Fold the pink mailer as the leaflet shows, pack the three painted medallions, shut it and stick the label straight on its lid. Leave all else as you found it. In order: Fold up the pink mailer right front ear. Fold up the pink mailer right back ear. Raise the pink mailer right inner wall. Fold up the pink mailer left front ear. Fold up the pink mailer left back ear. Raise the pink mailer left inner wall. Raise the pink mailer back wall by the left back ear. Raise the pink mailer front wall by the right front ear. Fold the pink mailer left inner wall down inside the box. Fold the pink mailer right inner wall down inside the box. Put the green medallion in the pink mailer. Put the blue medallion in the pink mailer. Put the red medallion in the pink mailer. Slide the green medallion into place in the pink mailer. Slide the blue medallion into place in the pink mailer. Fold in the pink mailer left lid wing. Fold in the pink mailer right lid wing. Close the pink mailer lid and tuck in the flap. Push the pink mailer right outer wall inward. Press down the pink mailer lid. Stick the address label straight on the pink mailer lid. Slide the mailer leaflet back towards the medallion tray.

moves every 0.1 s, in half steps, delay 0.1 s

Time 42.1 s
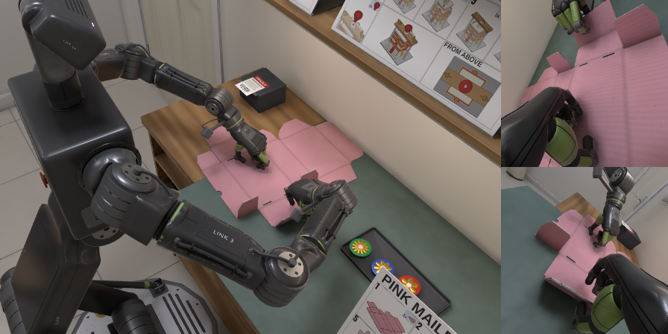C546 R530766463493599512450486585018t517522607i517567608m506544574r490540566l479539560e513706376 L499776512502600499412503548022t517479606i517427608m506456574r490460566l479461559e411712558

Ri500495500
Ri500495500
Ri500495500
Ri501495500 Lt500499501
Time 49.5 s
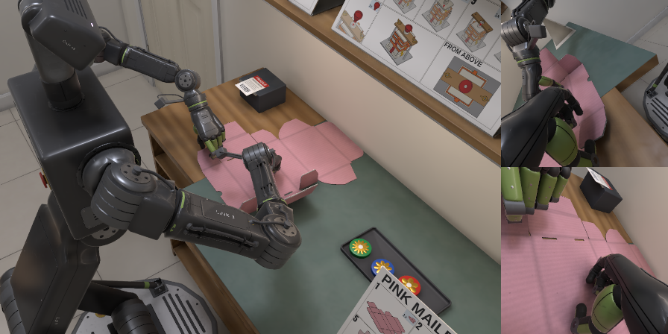C546 R507775500500600501525499597021t516520607i517570607m506543574r490540566l478539559e511715402 L468766518507599489449513585027t517484608i517427607m506456574r490460566l479461559e387702567

Rt502502502 L537486435t501491497
Ri499507503 L539512430t501491498
L537534435
L532546446
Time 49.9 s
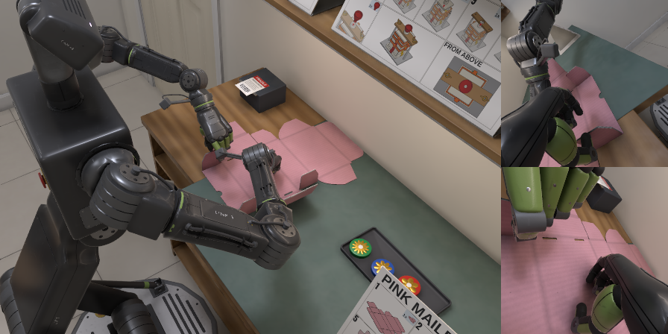C546 R507775500500600501525499597021t516522606i517572607m506543574r490540566l478539559e511716402 L475763505507599489450513586016t517473604i517427607m506456574r490460566l479461559e398706565

Ri499507503 L530540456t500502501
Ri498507503 L522542468t499502501
L514542478t499503502
L507528488t499503502
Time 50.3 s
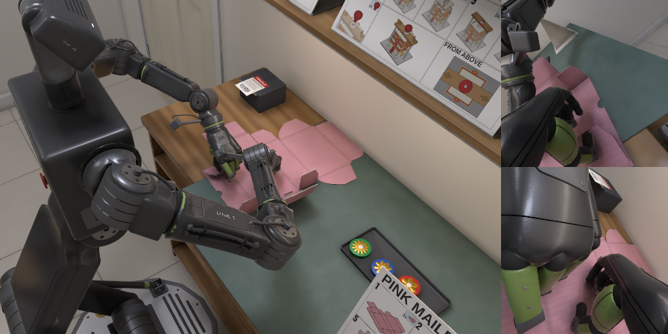C546 R507775500500600501525499597021t516521606i517572607m506543574r490540566l478539559e511716402 L480773496507599488450514585019t518475605i517427607m506456574r490460566l479461559e404712560

L502506501t499503502
Ri498508503 L489476521t498503502e485478515
L475446543t499503502e461458529
Rt502500503 L463438565t499502501e443452532
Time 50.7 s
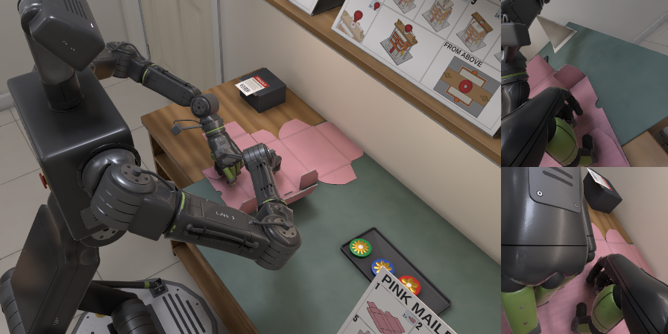C546 R507775500500600501525499597021t516522606i517572607m506543574r490540566l478539559e511716402 L479770498507599488450514585022t516478606i517427607m506456574r490460566l479461559e401708563

L454454570
L451478547t501500500
L457498518
L475516502
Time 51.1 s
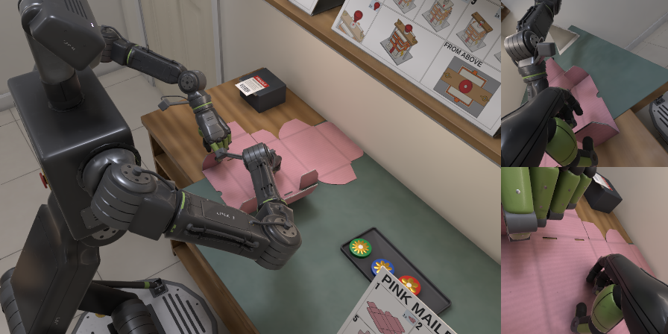C546 R507775500500600501525499597022t516521606i517573607m506543574r490540566l478539559e511715402 L469762510508599488450514585023t516480607i517427607m506456574r490460566l479461559e388702567

L494524499
Ri498507504 L502516501
Rt503500503 L502506501
hold
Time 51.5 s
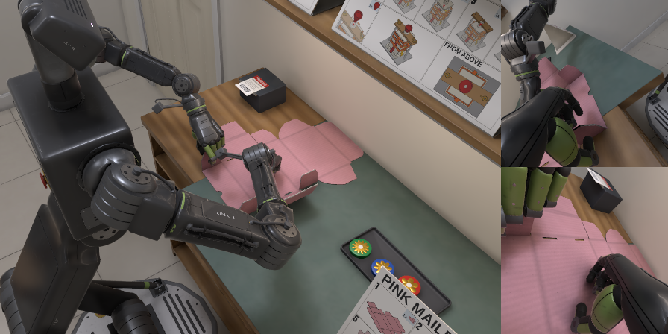C546 R507775500500600501525499597022t516521606i517573607m506543574r490540566l478539559e511715402 L467766510507599488450514585023t517479607i517427607m506456574r490460566l479461559e387703567

hold
R501526494t503501503
hold
L504500502
L506502502
Rt503501502
hold
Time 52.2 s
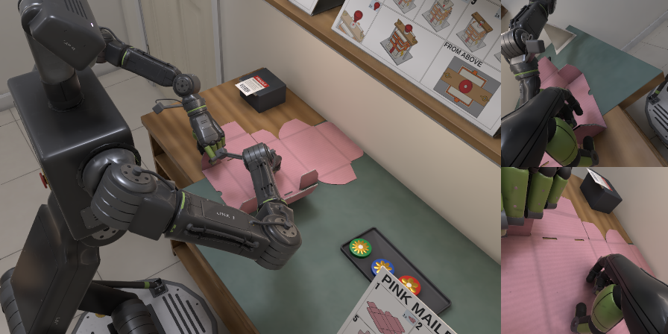C546 R507775500500600501524499597022t516521607i517573608m506543574r490540566l478539559e511715402 L467766510507599488450514585023t517479607i517427607m506456574r490460566l479461559e388703567

hold
Lt500494499i500505500
hold
Li500505500
Li500505500
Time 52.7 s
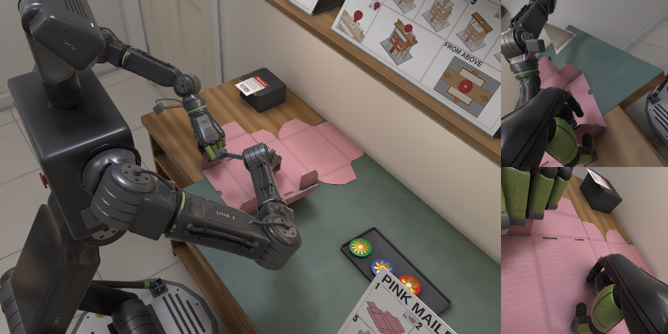C546 R507775500500600501524499597022t516521607i517573608m506543574r490540566l478539559e511715402 L467766510507599488450514585015t517474606i517432608m506456574r490460566l479461559e388703567

Li500505500
Lt501499500i501505500
Lt501497500i501505500
Rt503501501 Lt501496500i501505500
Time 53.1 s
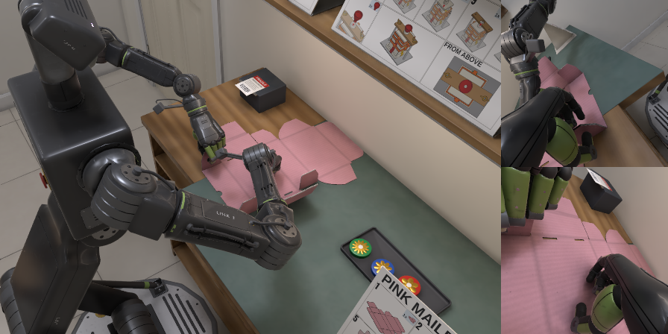C546 R507775500500600501524499597022t516521607i517573608m506543574r490540566l478539559e511715402 L467766510507599488450514585010t518472606i518438608m506456574r490460566l479461559e388703567

Lt500496500i500505500
Lt500496500i500505500
Lt500497500i501505500
Lt500497500i501505500
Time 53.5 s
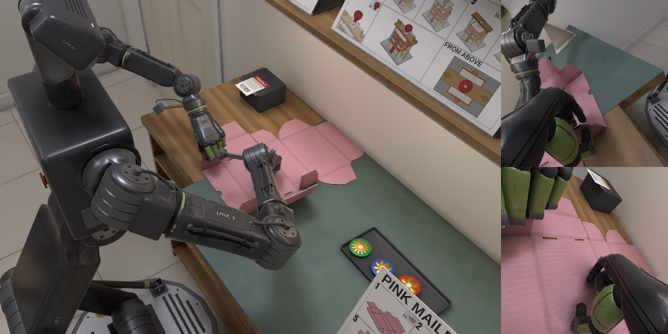C546 R507775500500600501524499597022t516521606i517573607m506543574r490540566l478539559e511716402 L467766510507599488450514585002t518467606i519444608m506456574r490460566l479461559e388703567

Lt500501500i501505500
Lt500500499i500501499
Lt500495497i500504496m500500498r500500498l500500499
Lt501488495i501509494m500500497r500500497l500500497
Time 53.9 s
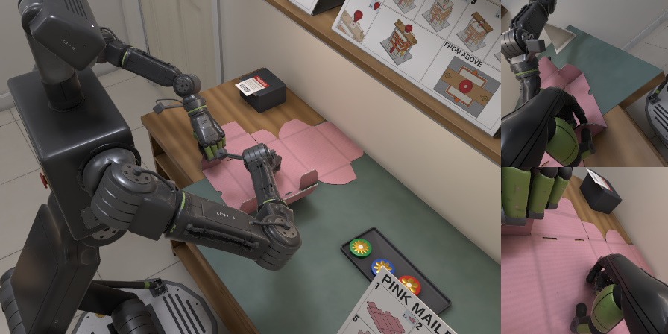C546 R507775500500600502524498597022t516521606i517573607m506543574r490540566l478539559e511716402 L467766510507599488450514585000t518467606i519448607m506456574r490460565l479461559e388703567

Lt501485493i502511493m500500497r500500497
Li501508496m500500497r500500497l501499497
L504496502t501485493i500510494m500500497r500500497
Rt503502501 L513490506m500500497l501499498
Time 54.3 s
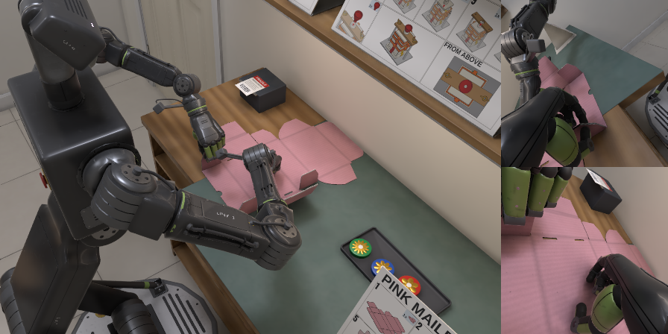C546 R507775500500600502524498597022t516521606i517573607m506543574r490540566l478539559e511716402 L467766510507599488450514585000t517465606i520451606m506455572r490460562l479460556e388703567

L520486509m500500497r500500497l500500498
L526486511498500499500i502510493m500500497l500500498
L533486514
L541488520499498497500m500500497r500499498l500499498
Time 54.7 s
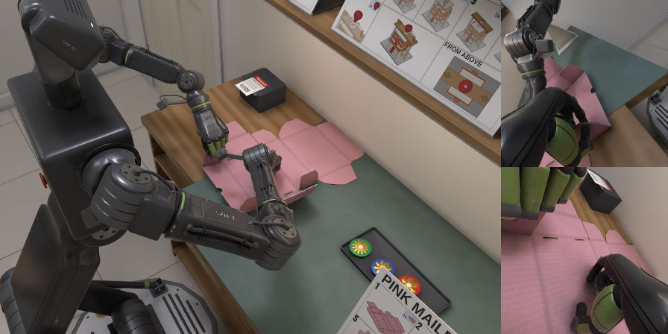C546 R507775500500600502524498597022t517522606i516573607m506543574r490540566l478539559e511716402 L471763511507599487450515585000t519464607i519450607m506455568r490460559l479460553e391703566

L546492524499498493500
L546500524500498491500m500500497
L546506524503498488500m500500497r500499499l500499499
L545512522505498483500
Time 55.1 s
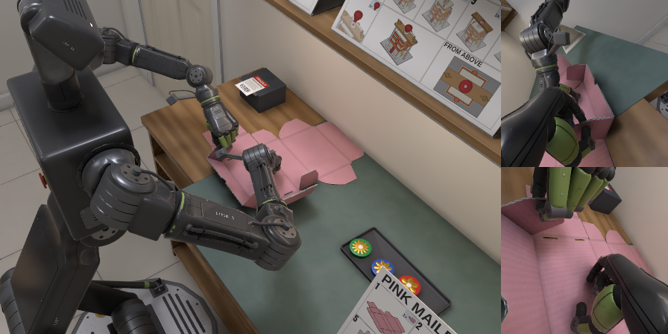C546 R507775500500600502524498597022t517522606i516573607m506543574r490540566l478539559e511716401 L480762516513598487449517584000t519464606i519450607m506455564r490459557l478459551e395704566

L541516520506496481500
L540520519507496479500t500487492i503512491m500500499r499499499
L538520519506496481500e507510494
L533518514506498487500
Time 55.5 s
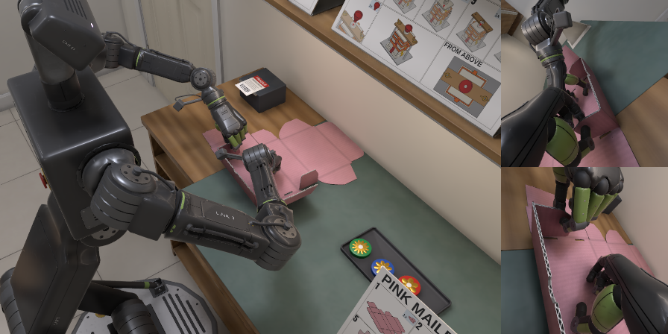C546 R507775500500600502524498597022t517522606i516573607m506543574r490540566l478539559e511716401 L488765520526596492450520584000t519464605i519449608m506455563r490458556l478458551e396707564

Ri499506504 L526510511504498491500
Rt503501502 L518504508
hold
hold
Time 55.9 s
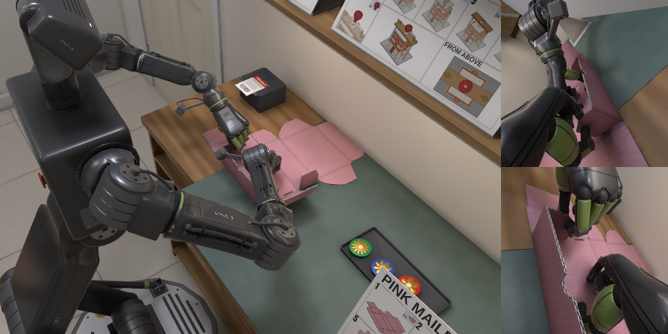C546 R507775500501600502525498597021t517522606i517573608m506543574r490540566l478539559e511716401 L489767521529595494451521584000t519464605i519450607m506455563r490458556l478458551e396708564

Lt500487494r500499500
Rt502500501i498505503
hold
Lt500494498i501506497
Lt500501500i500500501r500501500
Rt502499502 Lt500503500i500498500
Lt500505501i499495500
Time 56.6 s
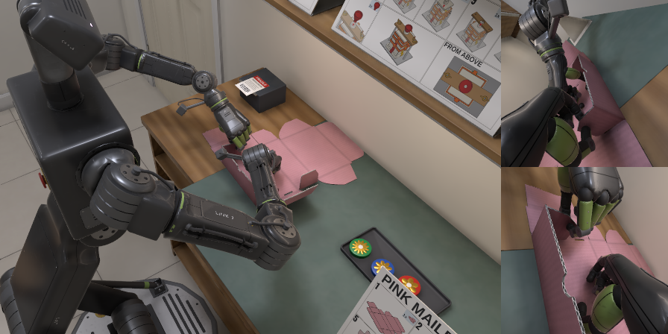C546 R507775500500600502525498597022t517522606i517573607m506543574r490540566l478539559e511716401 L491767521530595494450521584000t519466605i519449607m506455562r490458556l478458551e397708564

Ri499505504 Lt499512500i498484500m500501503r500501502l500501502
Lt498513501i498483500m500501504r500501504
Lt498508501i498484500m500502508l501502505
Lt499503500m500501507r500501506l501501503
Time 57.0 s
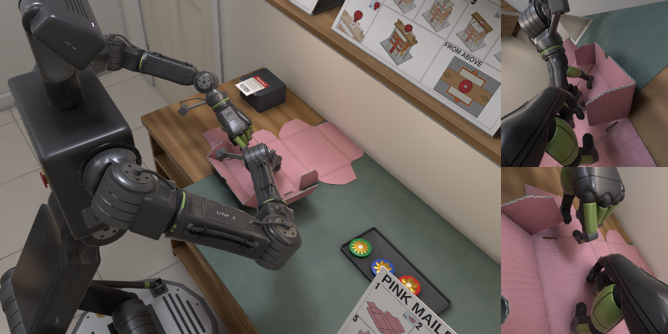C546 R507775500500600501525499597022t517521606i517573607m506543574r490540566l478539559e511716402 L491767521530595494450521584020t517479606i517431607m506456567r490459560l478459554e397708564

Lt499500500m500500506
Ri498505504 Lm500499504r500500504l501502503
L502474501r500500502
L506434502r500500502
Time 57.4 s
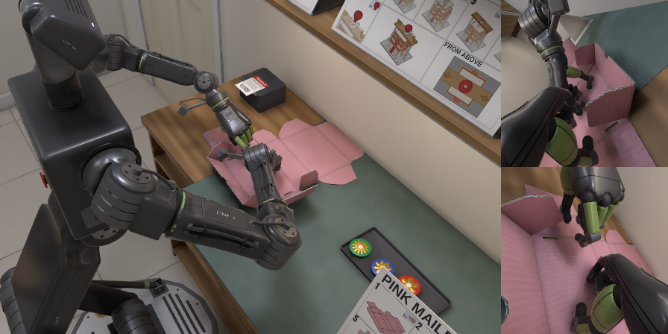C546 R507775500500600501524499597022t517521606i517572607m506543574r490540566l478539559e511715402 L491765521530595494450521584022t516479606i517427607m506456574r490460565l479462558e397707564

Rt501501501 L515428526499494506500l500500501
L525456557497488516500
L535490576499482517500l500499501
L538518578501480513500
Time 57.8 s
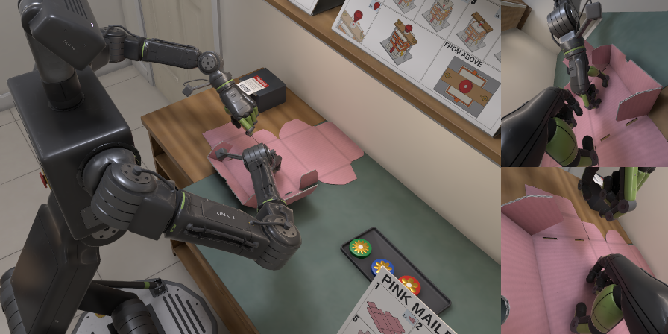C546 R507775500500600502525498597022t517521606i517572607m506543574r490540566l478539559e511716402 L496755532522597496442517580022t516479606i517427607m506456574r490460566l479462559e401702566

L540542570505478504500
L541558561509476495500e519514491
L537566551511478490500
L532566542511480490500
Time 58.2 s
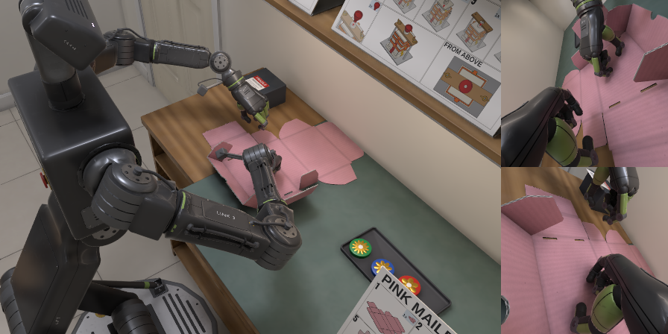C546 R507775500500600502525498597022t517521606i517572607m506543574r490540566l478539559e511716402 L503765545522597503431514571022t516479606i517427607m506456574r490460566l479461559e405704564

Ri498506505 L522558529508486492500
L510546511504494495500
L504528502
Rt500501501 L500510500
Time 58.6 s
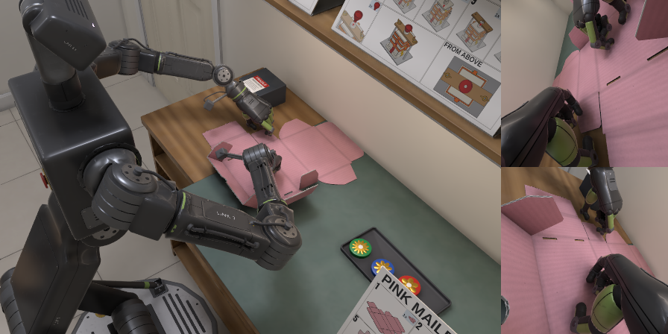C546 R507775500500600502525498597022t517521606i517572608m506543574r490540566l478539559e511716402 L507776550526596509426514565022t516479606i517427607m506456574r490460566l479461559e408711560

hold
L500508500
Rt500501501
L502508494t501501502
L506506487
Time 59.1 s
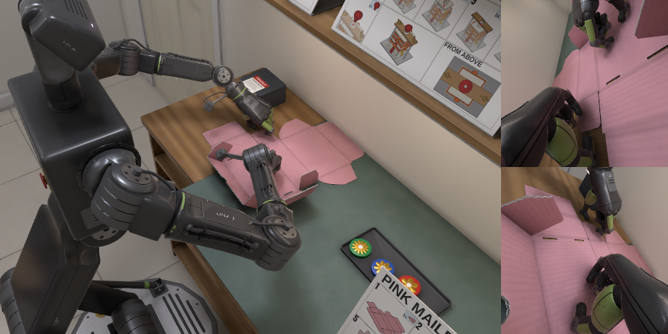C546 R507775500500600502525498597021t517521606i517572608m506543574r490540566l478539559e511716401 L507776550526596509426514565022t516478605i517427607m506456574r490460566l479461559e408711560

Ri498507504 L508506482
L510508478
L508500482
L503490488
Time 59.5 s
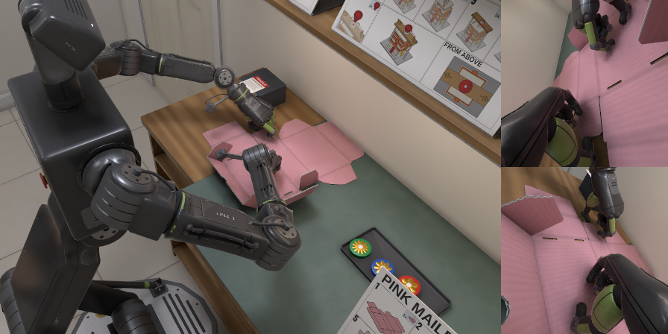C546 R507775500500600502525498597021t517521606i517572608m506543574r490540566l478539559e511716401 L509776547526596510426513566023t515480607i517427607m506456574r490460566l479461559e409710560

L506476487
L510460482t502498499
L514452473
L519452462t502495498e514470508
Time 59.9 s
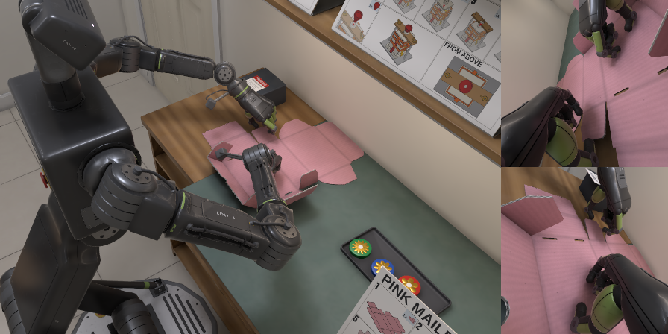C546 R507775500500600502525498597022t517521606i517572608m506543574r490540566l478539559e511716401 L509770546526596510426514566026t516482609i517427607m506456574r490460566l479461559e409708561

L528462451t503494497e523478501
L535478439
L538502432499500502500t503493499
Ri498507504 L538526432
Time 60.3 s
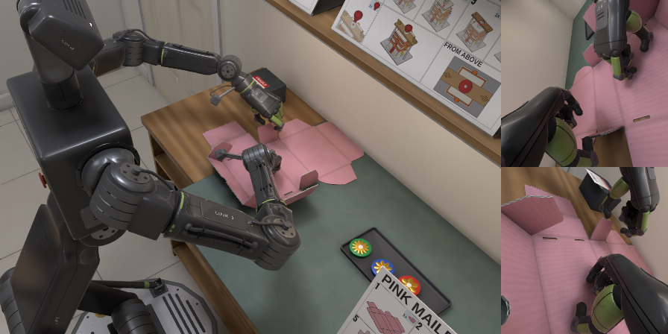C546 R507775500501600502525498597021t517522606i516573608m506543574r490540566l478539559e511716401 L516761535527596509426514566020t516476604i517427607m506456574r490460566l479461559e415704561

L534546443
L528550451t501502501
L523542462t500502501
L515544471t500502501
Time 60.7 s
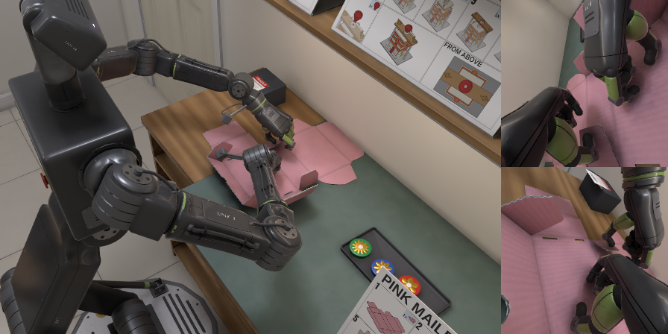C546 R507775500500600502525498597021t517522606i517573607m506543574r490540566l478539559e511716401 L522771524525596509426513566019t518476606i517427607m506456574r490460566l479461559e423709555

L509534484t500503501
Lt500502501
Rt499500502 L493490510t500502501
L479458532t500502502e474472530
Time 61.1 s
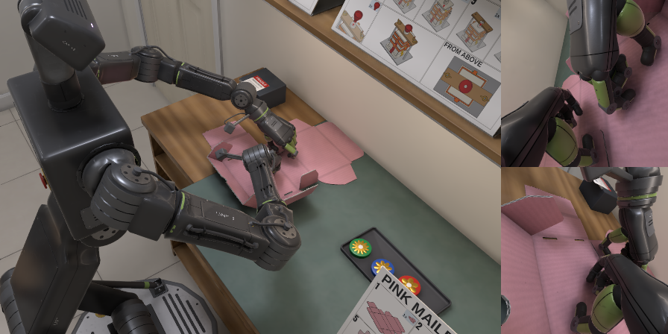C546 R507775500500600502525498597021t517522606i517573607m506543574r490540566l478539559e511716401 L523773523525596509426513566021t518478606i517427607m506456574r490460566l479461559e424710553

L468438558
L456444572t499501500
L442458564497506503500t499500500
L429464543492516508500
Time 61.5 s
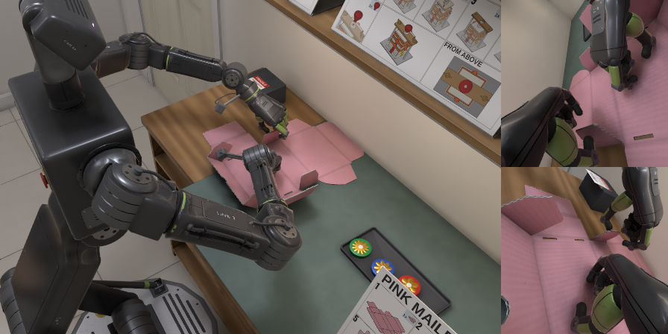C546 R507775500500600502525498597021t517522606i517573607m506543574r490540566l478539559e511716401 L513762536525596508427514567023t517479607i517427607m506456574r490460566l479461559e413704562

L422484529489522510500t500499500
L421508531489522510500
L423526536491520511500
L424532539491518511500
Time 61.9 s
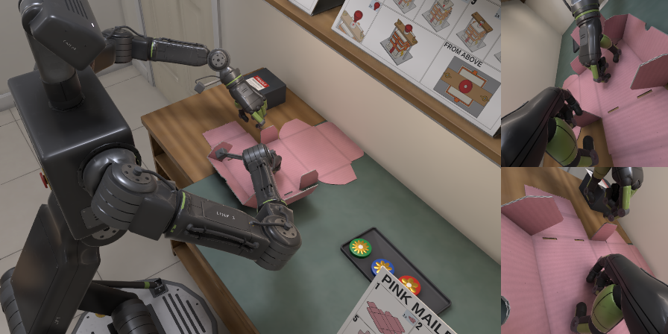C546 R507775500500600502525498597021t517522606i517573607m506543574r490540566l478539559e511716401 L496762543519598498437514576022t517479607i517427607m506456574r490460566l479461559e401703565

L425534537491518511500e467502505
L425534537493520512500
L430536535493518510500
L441538531494514508500
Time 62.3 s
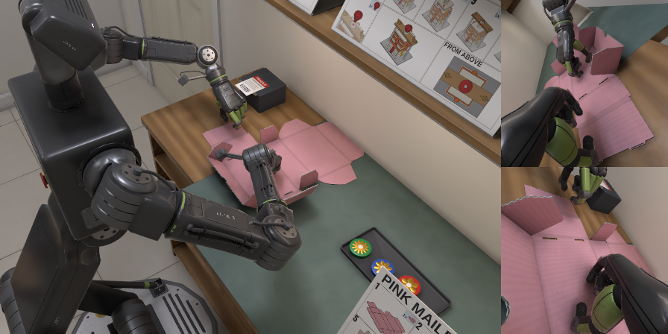C546 R507775500500600502525498597021t517522606i517572607m506543574r490540566l478539559e511716401 L480770551511599490446514583022t517479607i517427607m506456574r490460566l479461559e395704566

L460540522495510507500
L485536509
L498526499
hold
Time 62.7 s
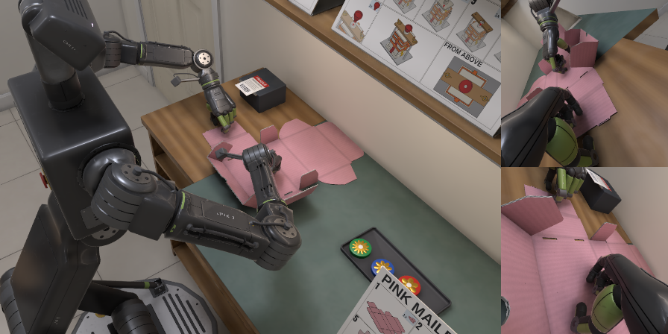C546 R507775500500600502525498597021t517522606i517572608m506543574r490540566l478539559e511716401 L474776554508599488450515585022t517478606i517427607m506456574r490460566l479461559e394707565

hold
hold
L508508492t500501501
Rt499499502 L512506483
L514506478
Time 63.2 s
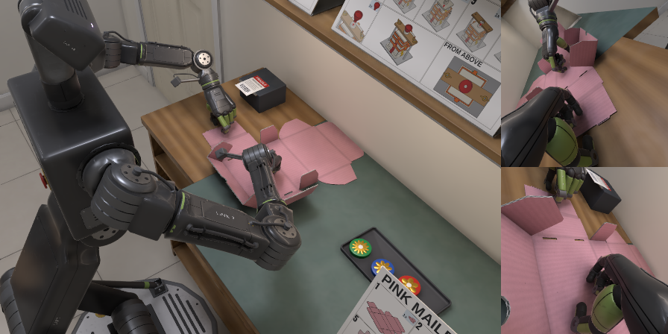C546 R507775500500600502525498597021t517522606i517573608m506543574r490540566l478539559e511716402 L474776553508599488450514585022t517479606i517427607m506456574r490460566l479461559e395707565

L514504478
L511494485t500500502
L507482488
L508464486e499480508
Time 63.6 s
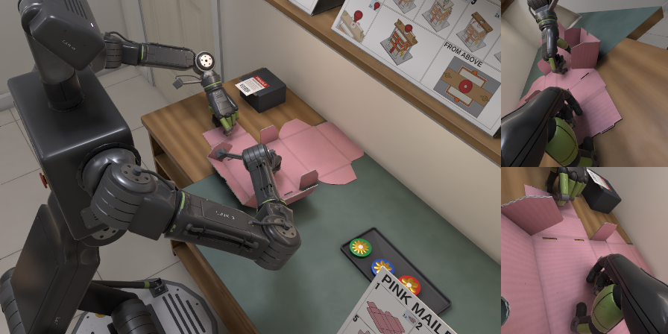C546 R507775500500600502525498597022t517521606i517572607m506543574r490540566l478539559e511716401 L476776551507599488450514585025t517481608i517427607m506456574r490460566l479461559e395707565

Ri498508504 L513450480t500497499
L521448468t499495498
L526452455t499494497
L534462443t499492496
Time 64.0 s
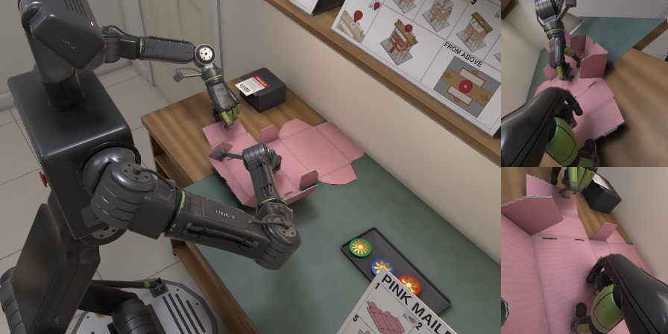C546 R507775501500600501525498597022t517521606i517572607m506543574r490540566l478539559e511716401 L477767549507599488449514585027t517484609i517427607m506456574r490460566l479461559e394703566

Ri498509504 L539482436t499491496
L529514454499502502500t500492498
L512540483
L495546515
